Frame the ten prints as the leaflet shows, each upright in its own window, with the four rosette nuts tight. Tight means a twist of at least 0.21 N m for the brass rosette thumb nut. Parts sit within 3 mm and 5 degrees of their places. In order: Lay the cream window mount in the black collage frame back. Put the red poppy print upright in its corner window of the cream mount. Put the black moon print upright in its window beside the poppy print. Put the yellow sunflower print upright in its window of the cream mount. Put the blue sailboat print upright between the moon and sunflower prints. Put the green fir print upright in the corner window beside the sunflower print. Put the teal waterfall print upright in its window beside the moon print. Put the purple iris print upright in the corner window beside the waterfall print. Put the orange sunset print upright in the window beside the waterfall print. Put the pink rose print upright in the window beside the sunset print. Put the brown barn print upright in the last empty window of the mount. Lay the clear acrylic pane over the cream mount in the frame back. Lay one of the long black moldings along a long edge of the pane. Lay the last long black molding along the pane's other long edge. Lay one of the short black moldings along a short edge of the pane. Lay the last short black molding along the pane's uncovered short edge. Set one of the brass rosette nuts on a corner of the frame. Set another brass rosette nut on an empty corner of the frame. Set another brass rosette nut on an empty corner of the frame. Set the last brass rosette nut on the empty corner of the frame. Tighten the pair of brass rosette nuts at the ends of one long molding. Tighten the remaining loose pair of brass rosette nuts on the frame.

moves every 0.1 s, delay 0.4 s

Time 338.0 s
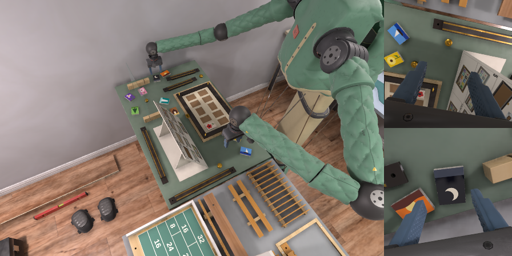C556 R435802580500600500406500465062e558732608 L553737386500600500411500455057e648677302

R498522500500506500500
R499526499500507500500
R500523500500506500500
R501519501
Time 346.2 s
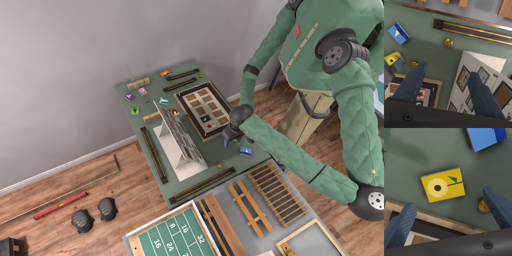C556 R579802443500600500455500411092e612778561 L553737386500600500411500455057e647679303

R504527505
R503524504e501500505
R502519503
R501514502499499500471
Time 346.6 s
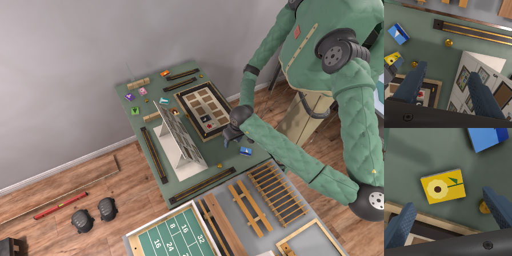C556 R580805443500600500455500411092e612778562 L553737386500600500411500455057e647679303

hold
R501500500500500501500
hold
R501498501
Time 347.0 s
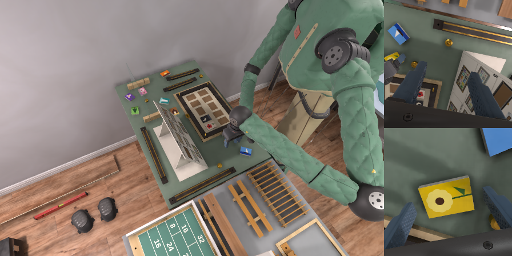C556 R580815445500600500456500410092e614779565 L553737386500600500411500455057e647679303

hold
R501498501500500500495
hold
hold
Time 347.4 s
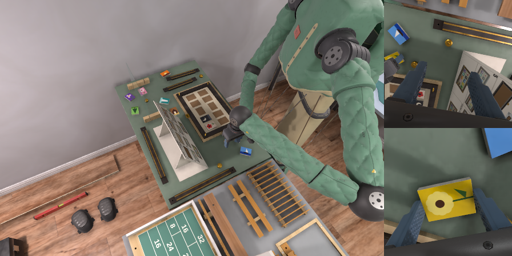C556 R580816444499600500456500410067e614779565 L553737386500600500411500455057e647679303

R500490502
R498480504500498500500
R487472515500486500500
R474472528501472499500e452481525
R463477538501461499500
R458486544501456499500
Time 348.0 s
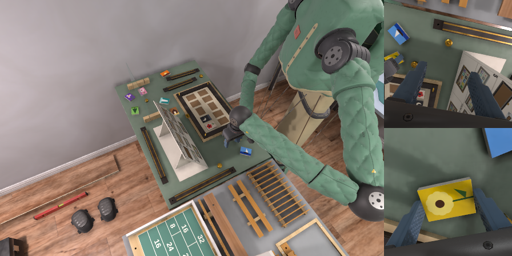C556 R580815445499600500456500410067e614779565 L553737386500600500411500455057e647679303

R456492546501454498500
R455493547502453498500
R457493546501454498500e451455542
R457494545501454498500e456453540
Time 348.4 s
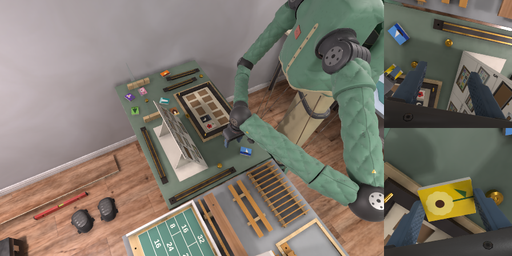C556 R571804454499600501491501400067e598772575 L553737386500600500411500455057e647680303

R457495545501454498500e462453537
R456497547501453498500
R456499547501453497500
R456500547501453497500
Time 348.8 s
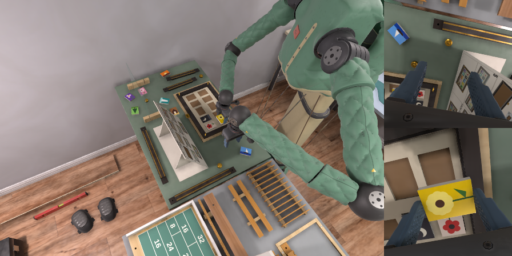C556 R551802473501600503555502417067e577754595 L553737386500600500411500455057e647679303

R456501546501453497500
R457504545501454497500
R464511538501461497500
R472517530500469498500
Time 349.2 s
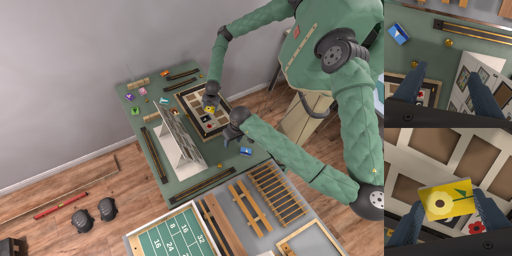C556 R530801494502600505597500478067e561731614 L553737386500600500411500455057e648678303

R486519517500483499500
R495517507500494500500
R501510501
hold
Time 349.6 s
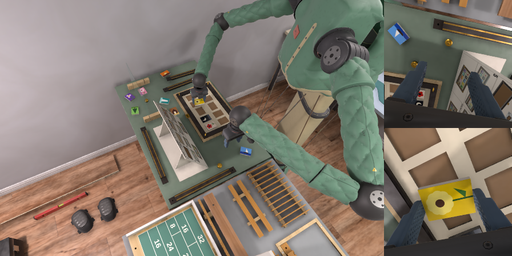C556 R513805512503600508592495538067e557719622 L553737386500600500411500455057e648678303

hold
R501499501
hold
hold
